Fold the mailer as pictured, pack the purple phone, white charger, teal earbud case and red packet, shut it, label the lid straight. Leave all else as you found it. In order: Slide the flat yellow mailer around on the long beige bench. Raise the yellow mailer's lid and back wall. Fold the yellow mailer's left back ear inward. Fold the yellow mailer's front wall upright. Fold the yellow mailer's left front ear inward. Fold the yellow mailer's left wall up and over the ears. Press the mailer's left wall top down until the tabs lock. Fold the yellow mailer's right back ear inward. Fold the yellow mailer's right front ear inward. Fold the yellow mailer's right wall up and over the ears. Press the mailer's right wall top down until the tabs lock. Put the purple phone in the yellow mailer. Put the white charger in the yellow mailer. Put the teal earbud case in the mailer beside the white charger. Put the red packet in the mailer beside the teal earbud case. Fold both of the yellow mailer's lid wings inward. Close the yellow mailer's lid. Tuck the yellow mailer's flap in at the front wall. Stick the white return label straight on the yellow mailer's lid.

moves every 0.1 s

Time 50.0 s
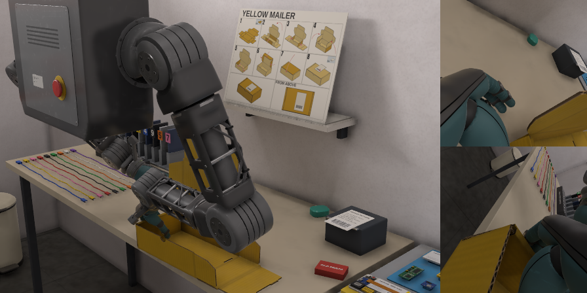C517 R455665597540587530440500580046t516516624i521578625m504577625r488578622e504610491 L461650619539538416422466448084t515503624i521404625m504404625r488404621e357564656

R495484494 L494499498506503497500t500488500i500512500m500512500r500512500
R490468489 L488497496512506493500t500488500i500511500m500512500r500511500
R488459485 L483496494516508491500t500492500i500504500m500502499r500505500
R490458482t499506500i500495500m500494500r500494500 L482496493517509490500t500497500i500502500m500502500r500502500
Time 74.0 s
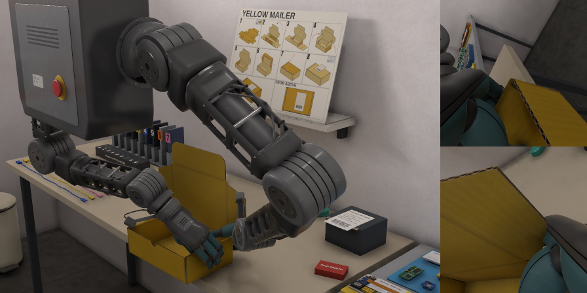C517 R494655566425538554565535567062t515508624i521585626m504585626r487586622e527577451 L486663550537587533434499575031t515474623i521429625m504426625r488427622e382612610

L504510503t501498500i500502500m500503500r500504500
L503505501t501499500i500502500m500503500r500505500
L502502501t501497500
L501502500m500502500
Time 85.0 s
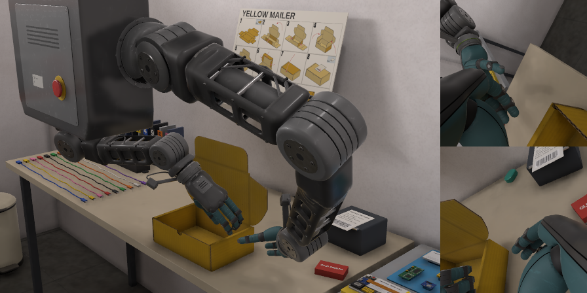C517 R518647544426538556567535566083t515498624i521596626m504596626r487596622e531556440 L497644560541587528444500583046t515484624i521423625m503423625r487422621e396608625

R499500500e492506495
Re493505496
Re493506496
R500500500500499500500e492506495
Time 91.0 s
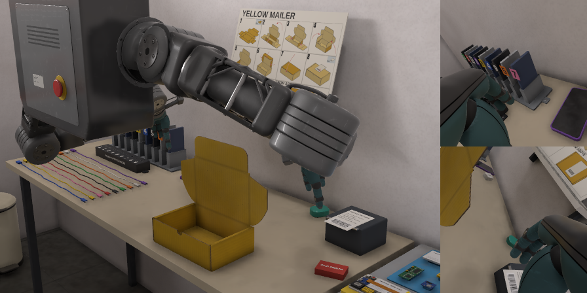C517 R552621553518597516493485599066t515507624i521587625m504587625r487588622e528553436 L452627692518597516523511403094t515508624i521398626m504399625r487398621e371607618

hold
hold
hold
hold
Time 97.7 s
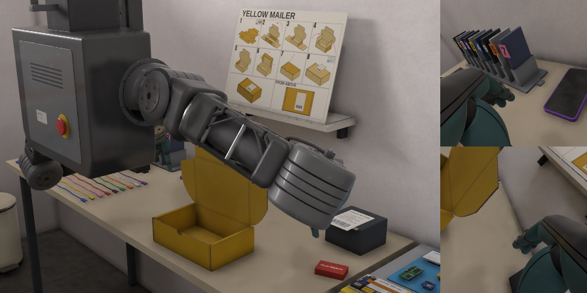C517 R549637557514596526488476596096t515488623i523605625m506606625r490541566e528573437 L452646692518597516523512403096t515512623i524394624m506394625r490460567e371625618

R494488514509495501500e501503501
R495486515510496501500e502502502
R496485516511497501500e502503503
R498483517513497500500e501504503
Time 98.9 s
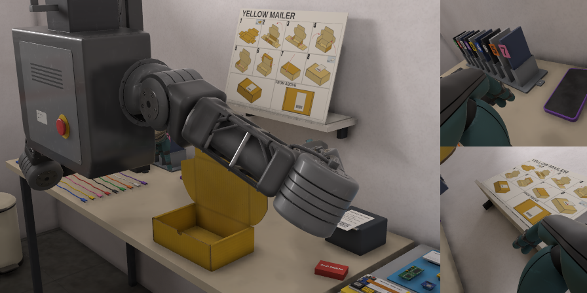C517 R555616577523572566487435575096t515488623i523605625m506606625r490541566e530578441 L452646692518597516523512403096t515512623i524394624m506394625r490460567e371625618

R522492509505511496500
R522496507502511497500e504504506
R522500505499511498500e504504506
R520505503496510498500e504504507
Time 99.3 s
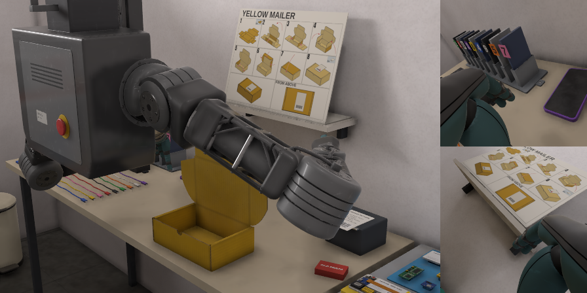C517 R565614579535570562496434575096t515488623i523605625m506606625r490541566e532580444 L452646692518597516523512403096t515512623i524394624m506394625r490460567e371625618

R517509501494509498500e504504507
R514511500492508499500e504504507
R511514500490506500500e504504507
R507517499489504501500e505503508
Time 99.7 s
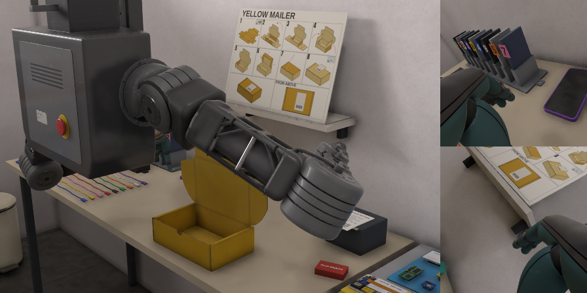C517 R570620579541576550503444583096t515488623i523605625m506606625r490541566e533582446 L452646692518597516523512403096t515512623i524394624m506394625r490460567e371625618

R503518498488502501500e505502507
R499519497487500502500e504503507
R495517498487497502500e504502507
R492517498488496503500e504501507
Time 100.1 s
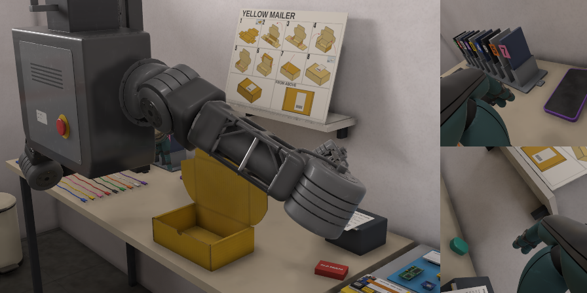C517 R569627577538585537504459591096t515488623i523605625m506606625r490541566e535583449 L452646692518597516523512403096t515512623i524394624m506394625r490460567e371625618

R489516498488494503500e505500507
R488514497489493503500e504500506
R487512498490492503500e504501505
R487510498492493503500e503501505
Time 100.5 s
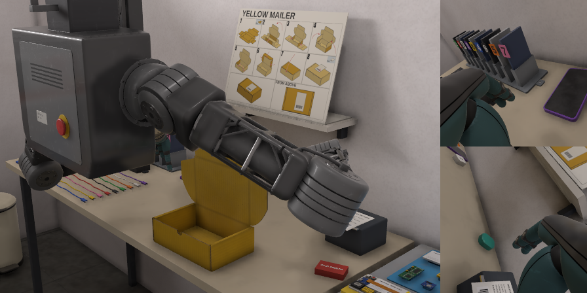C517 R564633576531591527496473596096t515488623i523605625m506606625r490541566e537583451 L452646692518597516523512403096t515512623i524394624m506394625r490460567e371626618

R487508499493493503500e503501505
R488506499494493503500e502500504
R489505499495493503500
R490504499496494503500
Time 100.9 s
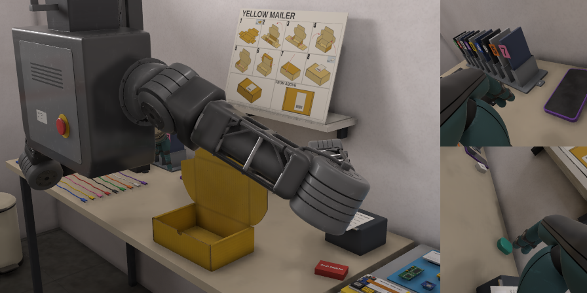C517 R559636576525594522488480597096t515488623i523605625m506606625r490541566e538583453 L452646692518597516523512403096t515512623i524394624m506394625r490460567e371625618

R492503499497495502500
R495502499498496501500
R497501500
hold
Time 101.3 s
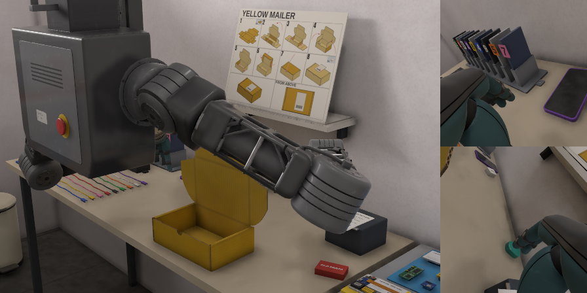C517 R557637575523595521484482597096t515488623i523605625m506606625r490541566e538583454 L452646692518597516523512403096t515512623i524394624m506394625r490460567e371625618

hold
hold
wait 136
R504505520500498496500t500516502i500489501m500489500 L513502516501494496500t500495501m500501500
R509511540501496492500t500518502i500488501m500488500 L525504533502487491500t500490503i499503501m500503501r500500499
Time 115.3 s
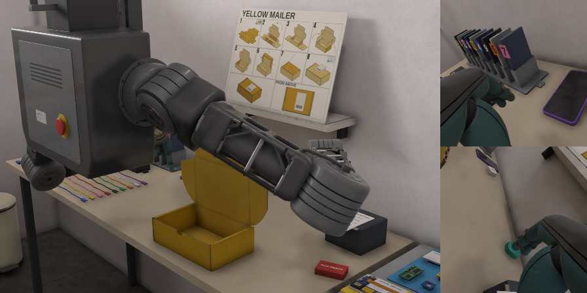C517 R558638579525594521482483597087t515496624i523597626m506600625r490541566e539584456 L455647695520596518528511405096t515509624i524395624m506394625r490460567e373626618

R512514555501494490500t500515501i501489500m500488500 L535505544502484488500t500497501i500504501m500505500
R513513554501495490500t500504500i501493499m500495500 L534505544503484489500t500495501i500502500m500502500e549502517
R511514551500495490500t500502500i500497500m500495500 L532509540502485490500t500491502i500503501m500504500r500500497e546498518
R511515550501495489500t500502500i500501500m500499500 L530514539502487491500t500502499i500501500m500501500r500500501e544494517
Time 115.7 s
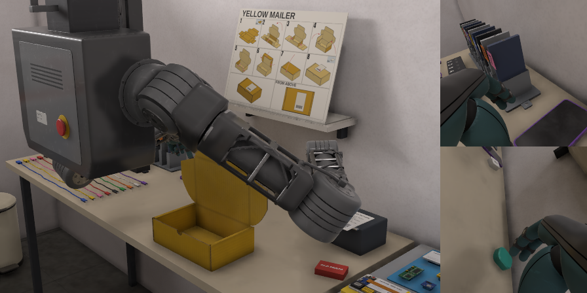C517 R564644601536590524473486595069t515505625i524589626m506591625r490541566e541597476 L469649712529592525550508414087t515501626i524398626m506399626r490460564e393627624

R512514552501494489500t500507500i499500500m500498500r500500499 L530522538502492494500i500501500r500500501
R512515551501495490500t500501500i500498500m500497500r500499500 L526529533
R512516550501496492500t500504500i500497500m500496500r500500499 L515523520500499499500
R511519549501497494500t500497500m500498500r500500501 L505510508
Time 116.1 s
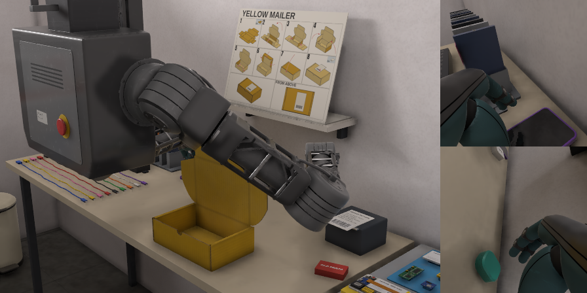C517 R569649619545585527465489593064t515509625i524588626m506588625r490540566e540602496 L478658723531591528554507416091t515507624i523403627m506399626r490460566e406624629

R511521549
R511521546
R508514530
Rr500500499
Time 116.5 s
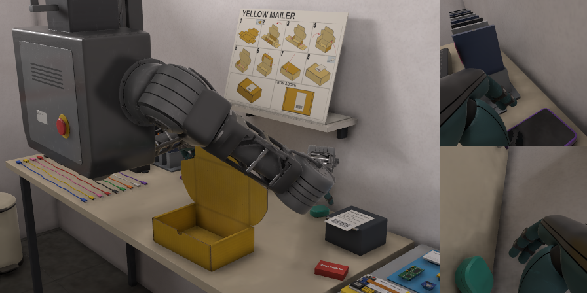C517 R573656637547584528463489592065t515507625i524587626m506587625r490540567e537602516 L478658724532591528554507416091t515507624i523403627m506399625r490460566e406623630

hold
hold
hold
L500505502496496503500
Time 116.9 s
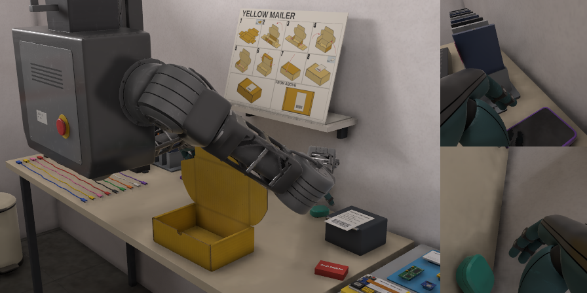C517 R573656637547584528464489592065t515507625i524587626m506587625r490540566e537602516 L478658724532591528554507416091t515507624i523403627m506399625r490460566e406624630

L500511502492492505500t500497501i500498499m500503500
L501514502490490507500i500498499
L501513503489491508500t500498500i500497498m500502500
L500513502489493509500
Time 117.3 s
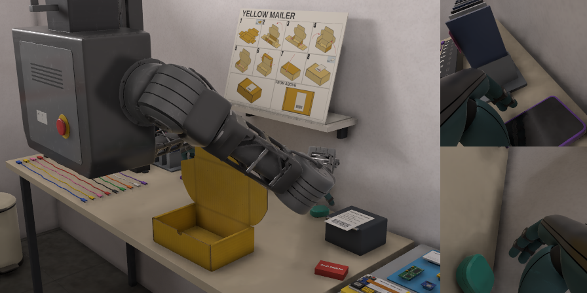C517 R573656636547584528464489593065t515507625i524587626m506587625r490540566e537602516 L478663724521596519563502422086t515505625i523405627m506402625r490460566e416619633

L501513502489494509500
L501513501489494510500
L502512501490495510500t500497501i501492498m500501500
L502507501493497507500t500492501i500495499m500504500r500500498
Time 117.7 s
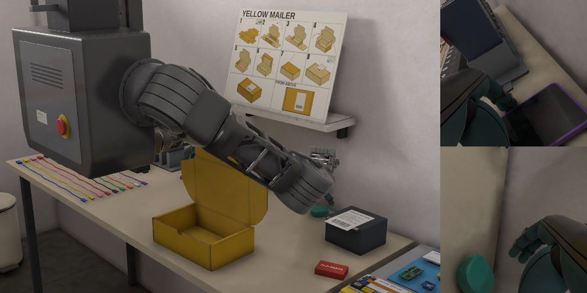C517 R573656637547584528464489593065t515507625i524587626m506587625r490540566e537602516 L478668725505600505569501428087t515503625i523401627m506402625r490460566e427611638

Lt500501500i501497498m500501500r501500500
L499504498m501500500r500500501
Lt500498499i500506499m500506500
Lt500490500i500511500m500513501
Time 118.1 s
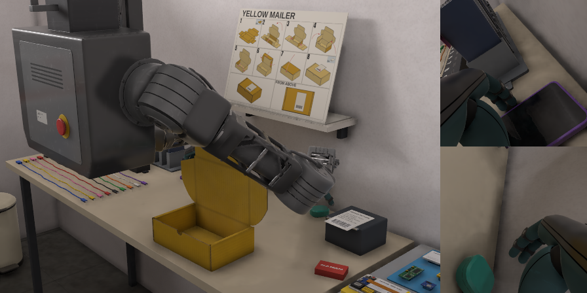C517 R573656637547584528464489593065t515507625i524587626m506587625r490540566e537602516 L478668725503600504570501428086t515503625i524403625m507402624r490460566e430608640

Lt500489500i500512500
Lt500499500i500501500m500502501
Lt501494500i500502500m500503500r500500499
Lt501485500i499506500m500506500r500500497
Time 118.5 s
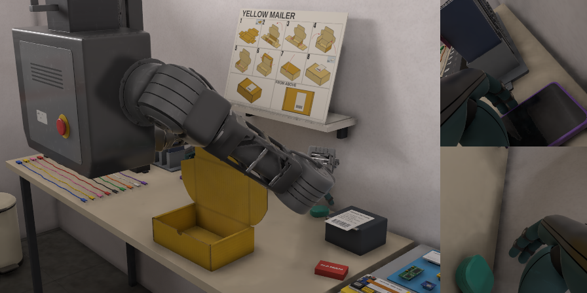C517 R573656637547584528464489593065t515507625i524587626m506587625r490540566e537602516 L478668725503600504570501428071t515495625i524410625m507408625r490460566e430608640

L499503498500500498500t501479499i499510500m500510499
L498498498505502494500r500500497
L496491496510503490500t501480498i499513500m499511499r500500497
L489481490511505489500
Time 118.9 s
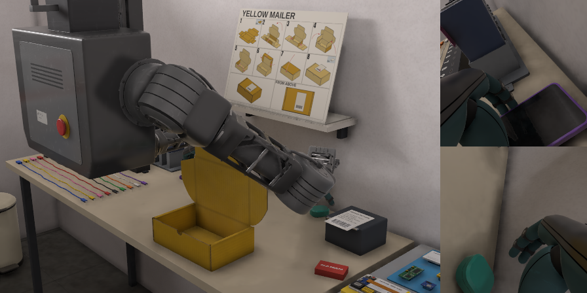C517 R573656636547584528464489593065t515507625i524587626m506587625r490540566e537602516 L477666723512599512568501426067t515493624i524411625m506411625r490460562e424614637

L484473485510505491500r500500497
L478468480508505493500e454525480
L476467477507505495500t502479499r500499497
L474467475506505496500
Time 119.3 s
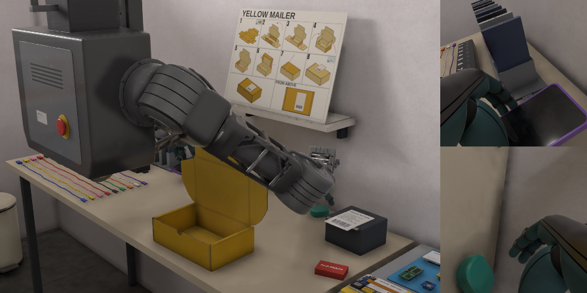C517 R573656636547584528464489592065t515507625i524587626m506587625r490540566e537602516 L469654716522595521562503422067t514494624i523411625m506412625r490459558e406624629

L476469476505505496500
L485479485503503497500m500509499r500499498
L494491494
hold
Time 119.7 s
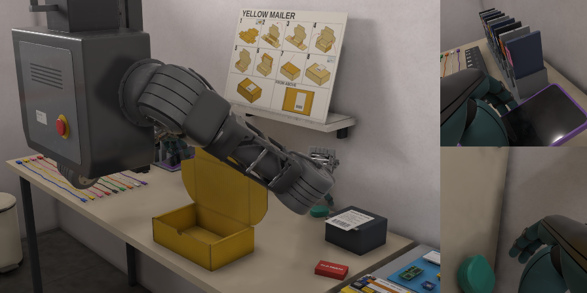C517 R573656636547584528464489593065t515507625i524587626m506587625r490540566e537602516 L463647710526594523560503420067t515494625i523411625m506412625r490458556e396627623

L501499501
hold
hold
L495500479501501502500
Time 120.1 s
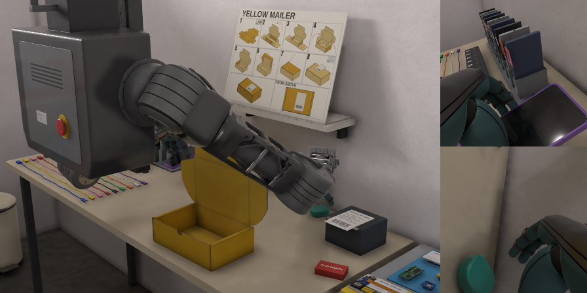C517 R573656636547584528464489593065t515507625i524587626m506587625r490540566e537602516 L463647710526594524560503420067t515494625i523411625m506412625r490458556e397627623

L490500457502501503500e478509476
L486502441502501504500e472510469
L486502441502501505500e473507470
L487500444502501505500e474505470
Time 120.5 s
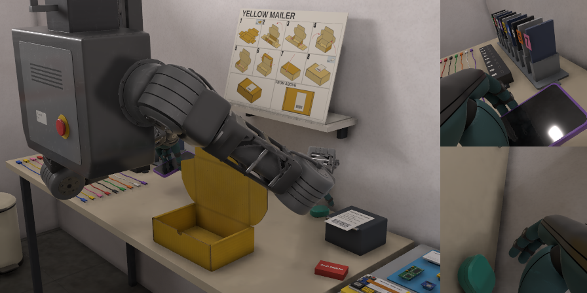C517 R573656636547584528464489593065t515507625i524587626m506587625r490540566e537602516 L457647689521594526558510419067t515494625i523411625m506412625r490458556e387631613

L488500444502501505500e475503471
L487501443502501505500t501479498r500499500
L487501442501501505500
L487501443501501505500e480499463
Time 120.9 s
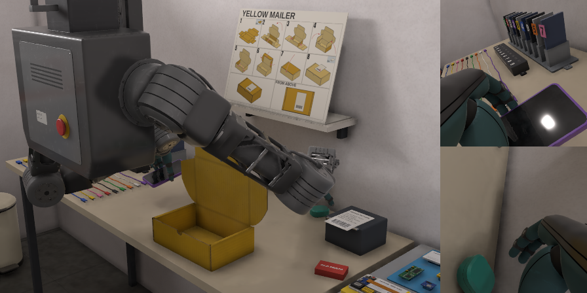C517 R573656636547584528464489593065t515507625i524587626m506587625r490540566e537602516 L451647666515595529556515419067t514494624i523411625m506412625r490457556e377631601

L487501444502502505500e482498458
L487501443502502505500e481495461
L487501443501502505500e479493470
L490500444500503505500e480492477
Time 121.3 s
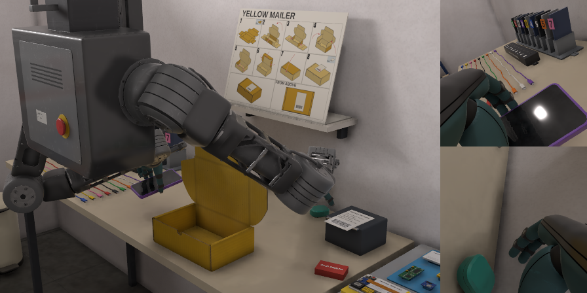C517 R573656636547584528464489593065t515507625i524587626m506587625r490540566e537602516 L446648644510595531553521418067t514494624i523411625m506412625r490457556e369630587

L493500445498506505500e483492481
L498498445496509506500e487493485
R500500500 L502497446494512507500e491495487
L507497450493515507500e496497490
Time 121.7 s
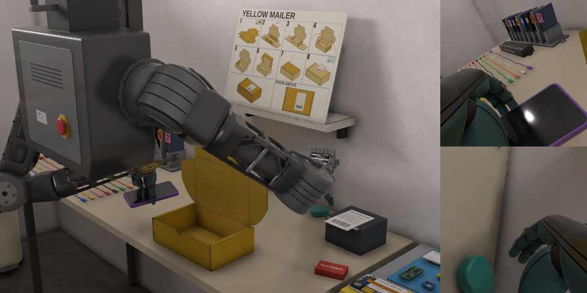C517 R573656636547584528464489593065t515507625i524587626m506587625r490540566e537602516 L445647622505597525540521411067t514494624i523411625m506412625r490457556e363627580

L511497455492517506500e499499493
L515498463493518505500e502500498
L519499471495518503500e504502502
L522499478496519502500
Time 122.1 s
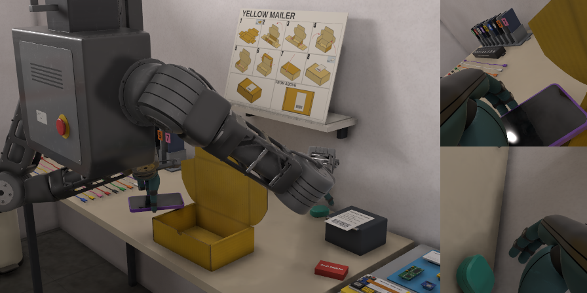C517 R573656636547584528464489593065t515507625i524587626m506587625r490540566e537602516 L451646607504599516515515402067t514494624i523411625m506412625r490457556e363627579

L524499482496520501500
L525499483497520500500
L525500483497520500500
L525500483497519500500
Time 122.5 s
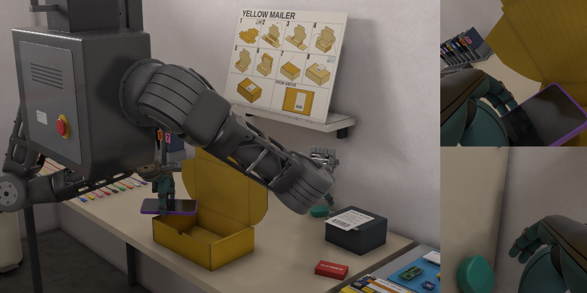C517 R573656636547584528464489593065t515507625i524587626m506587625r490540566e537602516 L460646600507599510487511401067t514494624i523411625m506412625r490457556e366628581

L525499484497519500500
L525499484497519500500e511505511
L525499483496520500500
L524500484496520501500
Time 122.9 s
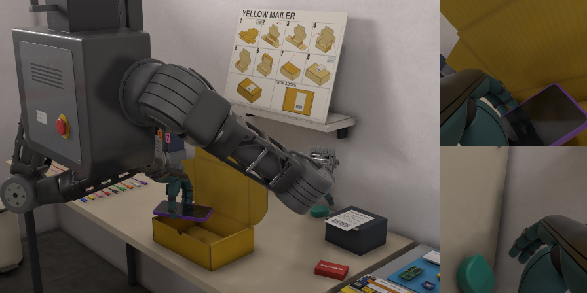C517 R573656636547584528464489593065t515507625i524587626m506587625r490540566e537602516 L470646593508600504461507408067t514494624i523411625m506412625r490457556e371630585

L524501484497520501500
L522508486497519501500
L519517490497518501500
L514529495498516501500
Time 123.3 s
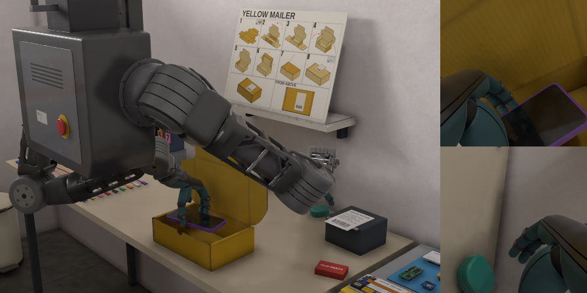C517 R573656636547584528464489593065t515507625i524587626m506587625r490540566e537602516 L478649587507600499441503419067t514494624i523411625m506412625r490457556e375632588

L510536497498515502500
L507536498498512502500e496499518
L505530500499508501500e497499515
L502523500
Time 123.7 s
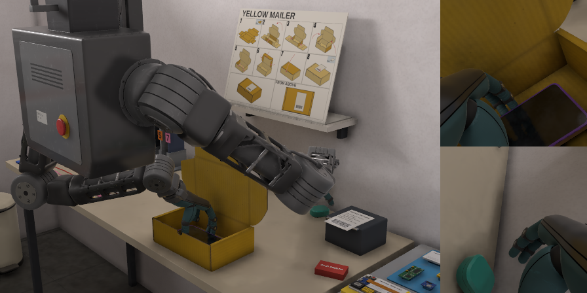C517 R573656636547584528464489593065t515507625i524587626m506587625r490540566e537602516 L482664586503600497427500431067t514494624i523411625m506412625r490457556e374631595

L500518500500501500500t500484499i500509500m500507500
L500511500t500495500i500503500m500502500
L500504500t500501500i500499500m500499500
Lt500502500i500496500m500496500
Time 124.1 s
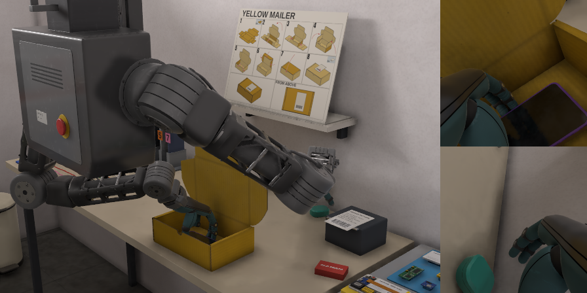C517 R573656637547584528464489593065t515507625i524587626m506587625r490540566e537602516 L482667586504600497427501431070t514496624i523411625m506412624r490457556e373631595

Lt500504500i500494500m500493500
Lt501507500i500493500m500490501r500502504
Lt501508500i500497500m501490501r500503506
Lt501507500i500499500m501490502r500502507
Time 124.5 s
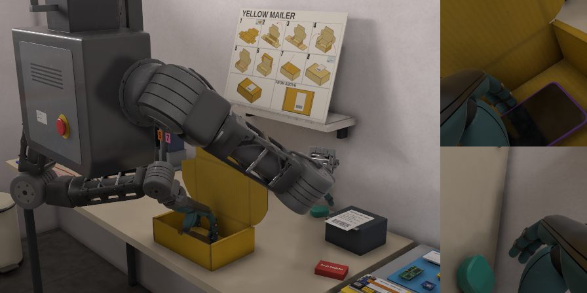C517 R573656636547584528464489593065t515507625i524587626m506587625r490540566e537602516 L482667586504600497427501431082t515503624i524404626m506408624r490460561e373631595

Lt501501500m501490501r500500506
Lt500498500m501490501r500500504
Lm501490501
hold
Lm500492501
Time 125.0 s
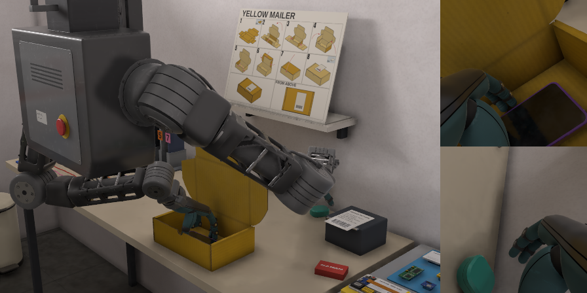C517 R573656636547584528464489593065t515507625i524587626m506587625r490540566e537602516 L482667586505600497427502431084t515502624i524404626m507402625r490460566e373631595

hold
L498495500t500495500i500504500m500503500
L495479500499498502500m500504500
L490465499498493502500m500504500
L484461498498487502500m500504500
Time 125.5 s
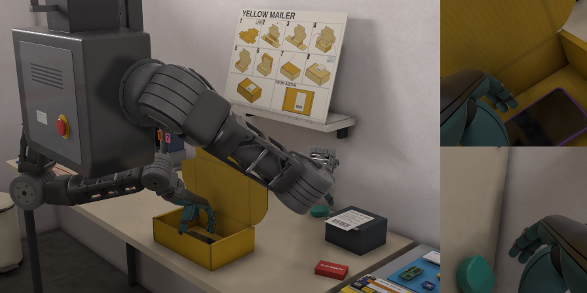C517 R573656637547584528464489593065t515507625i524587626m506587625r490540566e537602516 L480660586503600496430500429076t515498624i524408625m507405626r490460566e373631593

L479466500499483502500t500497500i500501500m500501500e501500480
L477472507501481503500t500492500i500504500m500503499r500500498e501500484
L476480519502481505500t500502500i500501500m500502500r500500501
L476488530503482506500i500499500r500500501
